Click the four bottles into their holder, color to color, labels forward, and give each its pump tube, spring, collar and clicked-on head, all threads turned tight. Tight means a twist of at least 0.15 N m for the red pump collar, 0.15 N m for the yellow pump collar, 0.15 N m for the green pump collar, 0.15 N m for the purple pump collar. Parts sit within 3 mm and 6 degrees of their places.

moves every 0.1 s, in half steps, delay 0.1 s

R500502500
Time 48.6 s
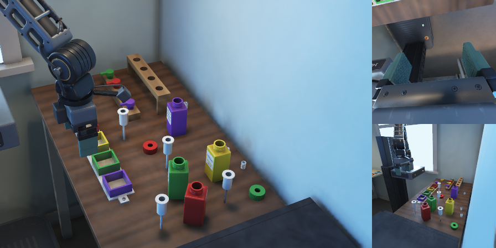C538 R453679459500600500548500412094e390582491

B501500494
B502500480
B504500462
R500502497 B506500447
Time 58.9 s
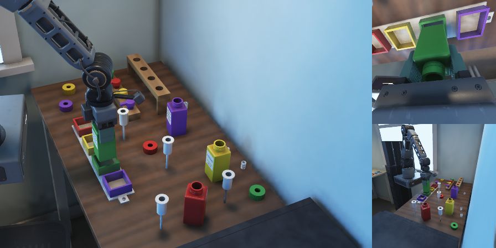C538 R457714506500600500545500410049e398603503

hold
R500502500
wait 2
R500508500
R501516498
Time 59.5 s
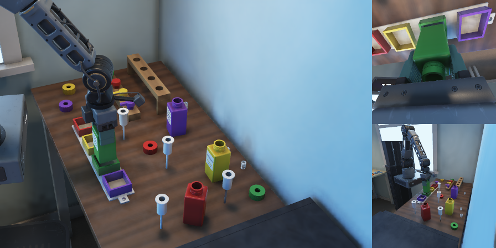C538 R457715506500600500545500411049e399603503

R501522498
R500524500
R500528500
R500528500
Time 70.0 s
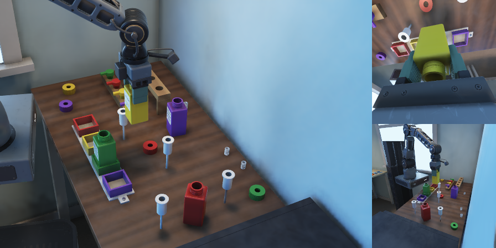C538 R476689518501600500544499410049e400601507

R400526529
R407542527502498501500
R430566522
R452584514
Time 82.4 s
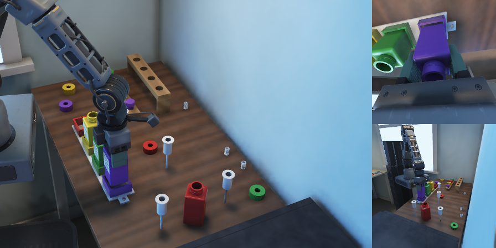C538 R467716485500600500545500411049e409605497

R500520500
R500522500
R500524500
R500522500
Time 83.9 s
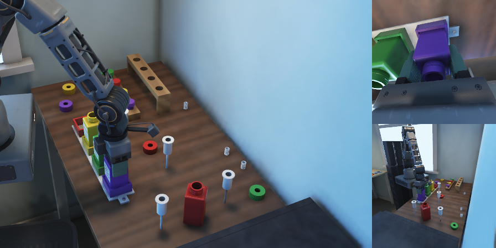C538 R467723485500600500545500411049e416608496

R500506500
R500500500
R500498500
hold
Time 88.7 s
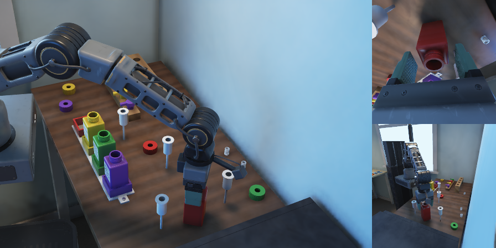C538 R519721462500600500480500402070e444638484

R500524500
R500514500
hold
hold
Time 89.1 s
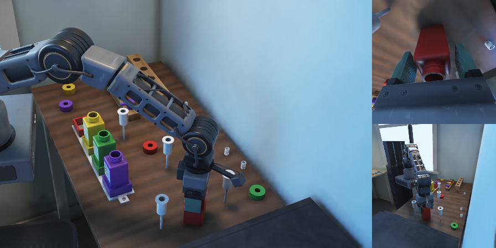C538 R519726462500600500480500402070e445640483

R500500500500500500467
hold
hold
hold
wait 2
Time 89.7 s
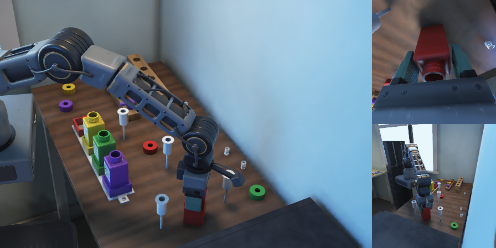C538 R519725462500600500480500402056e445640483

hold
hold
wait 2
R500486500
R499464502500496500500
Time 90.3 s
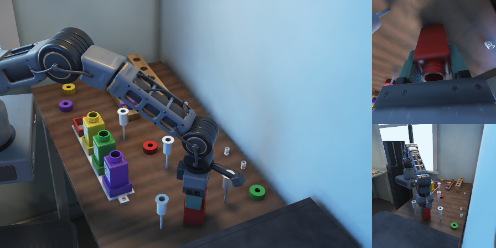C538 R519725462500600500480500402050e445640483

R495436506500482500500
R487418513500466500500
R471414528500458500500
R454422545500456500500
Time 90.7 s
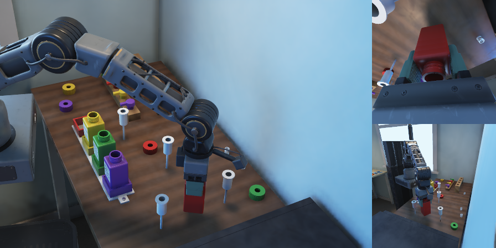C538 R518712463500600500494500400050e441633485

R443438559500454500500
R434452570499454502500
R427466575500454503500
R426474576502454501500
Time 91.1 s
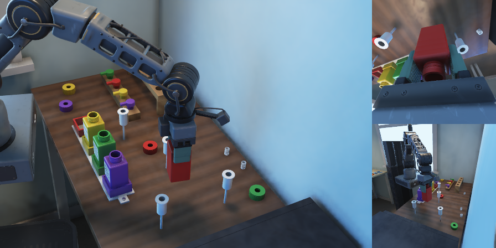C538 R506697475501600500528499404050e428617492

R425482578502454501500
R425486581499454502500
R426488579499454502500
R425488578502454501500
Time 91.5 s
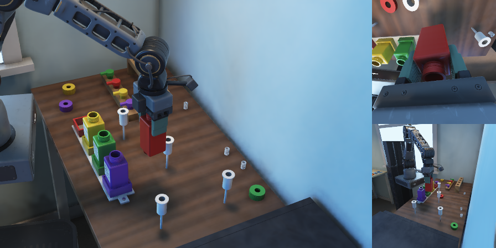C538 R489692492501600499560499420050e412606500

R424486579502454501500
R424486579502454501500
R425488578502454501500
R424488579500454500500
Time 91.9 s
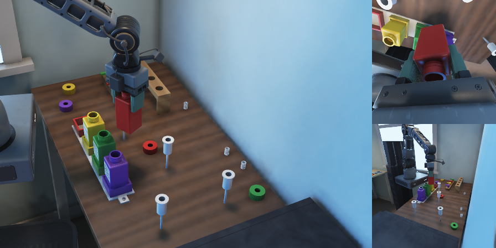C538 R472688509500600500584500446050e396600504

R426490579500454500500
R425492581500454503500
R426500579500454503500
R426512579502454501500
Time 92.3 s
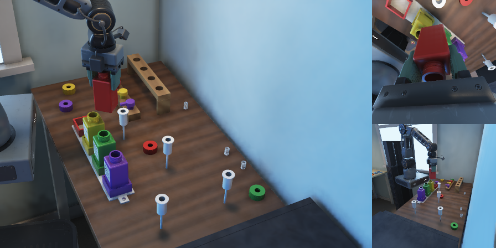C538 R455686527500600500598500479050e382598505

R430532575502454501500
R438554565502454501500
R460580545500454500500
R478596526500456500500
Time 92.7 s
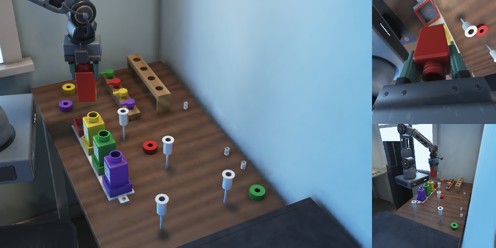C538 R439694544500600500598500518050e381598505

R493588512502464501500
R497570503502472501500
R500550500500482500500
R500534500500490500500
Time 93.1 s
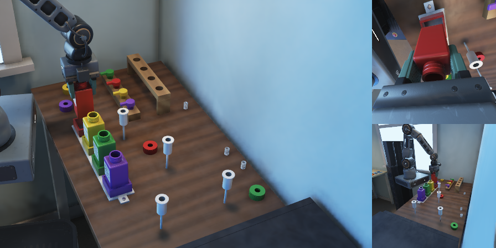C538 R437711546500600500590500543050e391600512

R500518500
hold
hold
R500508500
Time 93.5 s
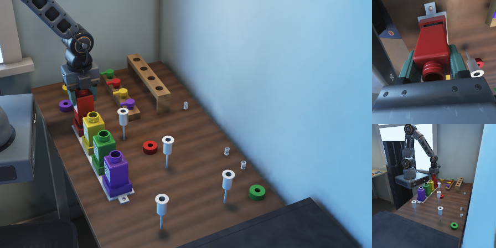C538 R437714546500600500589500545050e392600513

R500514500
R500516500
R502516501
R502520501
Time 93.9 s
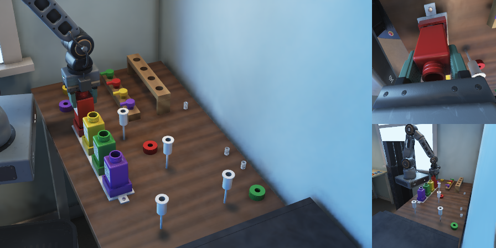C538 R437717546500600500589500545050e394601515

R500524500
R500524500
R500522500
R500524500
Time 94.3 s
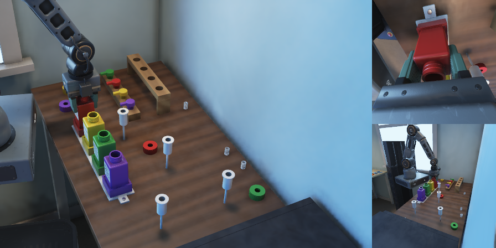C538 R437721546500600500589500545050e397602517

R500526500
R500522500501500498500
R500524503
R500526503
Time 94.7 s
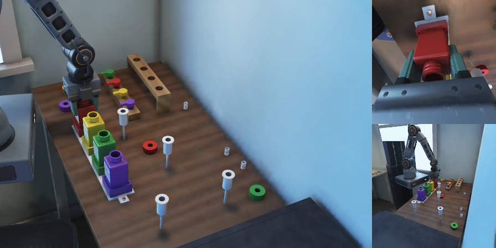C538 R437723545500600500589500545050e400603519

R500528503
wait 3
R499522502
R499514502
R500506500
R500500500
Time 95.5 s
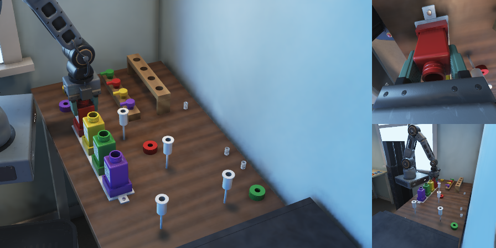C538 R437723545500600500589500545050e400603519

R500498500
hold
hold
R500502500500500500500
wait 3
R500502500500500500520
hold
hold
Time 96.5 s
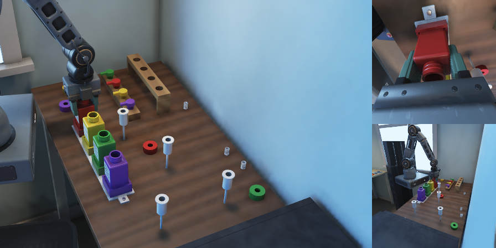C538 R437723545500600500589500545050e399603519

hold
hold
hold
hold
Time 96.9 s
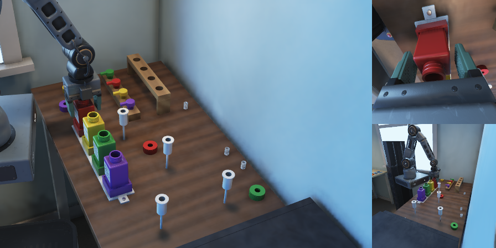C538 R437723545500600500589500545070e399603518

hold
R500484500
R500466500
R500456500
R504454498500506500480
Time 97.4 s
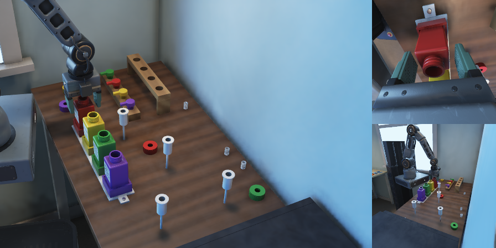C538 R437719545500600500589500545070e396601516

R521448494500528500500
R541448488500552500500
R563464480500568500500
R580484476500574500500
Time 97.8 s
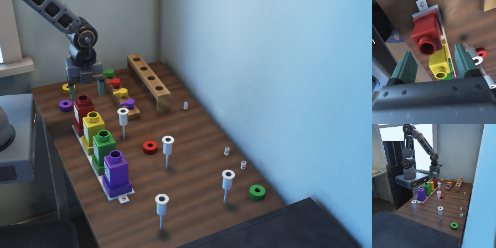C538 R442707544500600500597500525070e390599511

R589500475500576500500
R586512475498572499500
R566524480498558499500
R546532486500546500500
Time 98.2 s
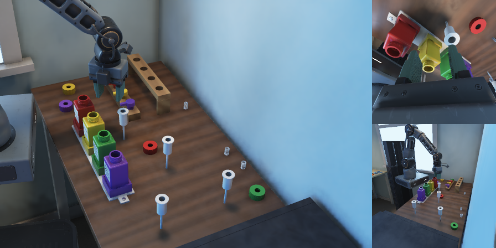C538 R462707538500600500593500464050e403603513

R526532493500530500500
R510528498498516499500
R503518500500508497500
hold
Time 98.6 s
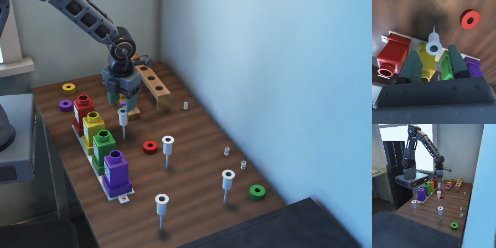C538 R467712537500600500584500446050e408605515

hold
hold
R500514500
R500524500
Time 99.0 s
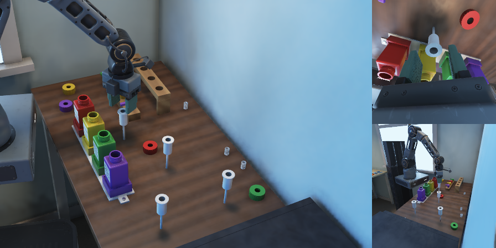C538 R467713537501600500584500445050e408605515

R500526500
R500524500
R500516500
hold
